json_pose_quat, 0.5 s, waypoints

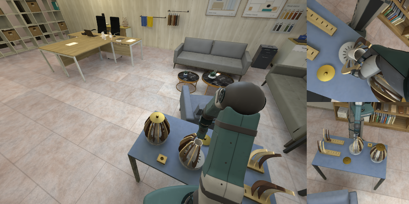R 477 -202 1098, 48 -37 -80, -63 48 -61, 7, tips 15 30 124, 16 60 126, 6 44 63. Base. Camera 24 168 1820, 75 -5 -66, -6 -100 0
{"arm": {"position": [0.477, -0.202, 1.098], "rotation": [0.142, -0.419, 0.850, -0.286], "gripper": 0.007, "thumb": [0.015, 0.030, 0.124], "index": [0.016, 0.060, 0.126], "middle": [0.006, 0.044, 0.063]}, "base": [0.000, 0.000, 0.000]}

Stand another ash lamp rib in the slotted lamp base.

{"arm": {"position": [0.475, -0.201, 1.096], "rotation": [0.142, -0.421, 0.849, -0.285], "gripper": 0.000, "thumb": [0.016, 0.043, 0.120], "index": [0.017, 0.046, 0.121], "middle": [0.006, 0.043, 0.063]}}
